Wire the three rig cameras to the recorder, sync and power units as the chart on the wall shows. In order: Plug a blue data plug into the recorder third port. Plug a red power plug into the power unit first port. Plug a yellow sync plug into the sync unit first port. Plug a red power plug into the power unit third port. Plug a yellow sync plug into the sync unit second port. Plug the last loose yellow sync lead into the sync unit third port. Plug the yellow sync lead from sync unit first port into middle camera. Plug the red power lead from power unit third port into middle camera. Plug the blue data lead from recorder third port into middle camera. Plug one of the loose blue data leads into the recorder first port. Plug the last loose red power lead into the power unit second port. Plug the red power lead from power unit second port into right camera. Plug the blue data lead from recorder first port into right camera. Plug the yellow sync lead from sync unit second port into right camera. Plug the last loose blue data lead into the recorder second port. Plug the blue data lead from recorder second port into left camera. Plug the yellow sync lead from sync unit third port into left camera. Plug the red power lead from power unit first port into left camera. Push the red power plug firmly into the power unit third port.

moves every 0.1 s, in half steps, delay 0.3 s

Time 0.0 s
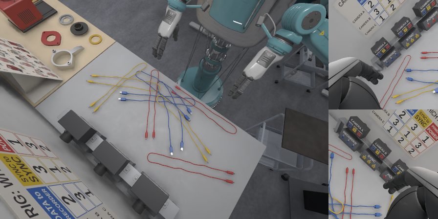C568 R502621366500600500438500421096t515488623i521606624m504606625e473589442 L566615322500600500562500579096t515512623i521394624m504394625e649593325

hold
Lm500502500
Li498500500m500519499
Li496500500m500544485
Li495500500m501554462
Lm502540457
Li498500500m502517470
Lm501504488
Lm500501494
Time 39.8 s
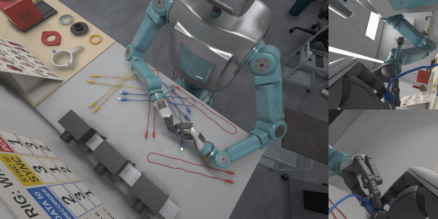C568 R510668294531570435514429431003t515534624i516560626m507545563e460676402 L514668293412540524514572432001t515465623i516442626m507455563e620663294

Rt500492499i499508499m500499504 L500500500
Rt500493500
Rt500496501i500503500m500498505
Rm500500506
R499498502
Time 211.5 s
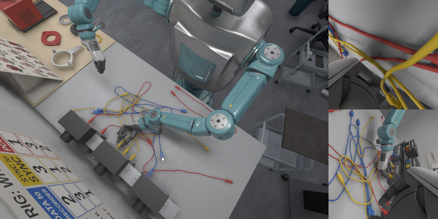C568 R423655363475595483556500417012t515528624i515566625m506544574e434611459 L449691282444520420570460441010t515471624i516436625m506456574e551633288

L507504508
hold
hold
Lt500497500i500501500
L502500501t500495500i500504500
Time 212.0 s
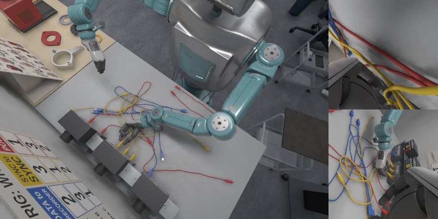C568 R423655363475595483556500417012t515528624i515566625m506544574e434611459 L452693285446522419573465442010t515471625i516436625m506456574e553636288

Lt500495500
Lt500495500i500504500
Lt500495500i500504500
Li500504500
Lt500497499i500502499
Lt501491496i502508497m500500498
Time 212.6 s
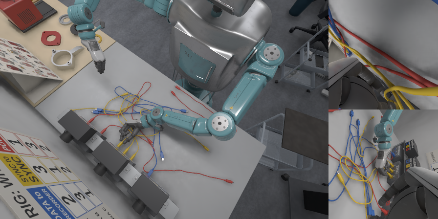C568 R423656363475595483556500417012t515528624i515566625m506544574e434611459 L452693285446522419573465441002t515465625i516440625m506456574e553636288

Lt502484493i503514494m500500497
Lt503477490i504520491m500500497
Lt502477490i503521490m500500497
Lm500500497
Lm500500497
Lm500500497
Li502521490m500500497
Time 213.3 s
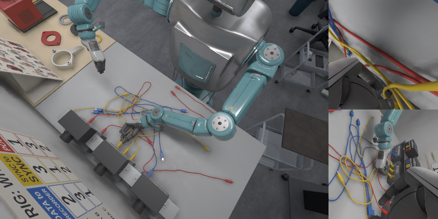C568 R423656363475595483556500417012t515528624i515566625m506544574e434611459 L452693285446522419573465441000t516460623i516445624m506456571e553636287

hold
Lm500500497
hold
hold
Lm500499498
hold
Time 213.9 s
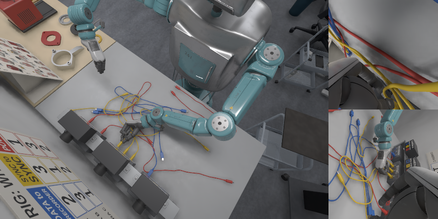C568 R423656363475595483556500417012t515528624i515566625m506544574e434611459 L452692285446522419573465441000t516460623i518445624m506456566e553636287

hold
L497500496t502480491i502519491
L494498493501500498500t502481492i502518492
L494498490499500497500t502482493i501517493
L493500486t501483493i499516493
L493500486498500499500
Li498515493
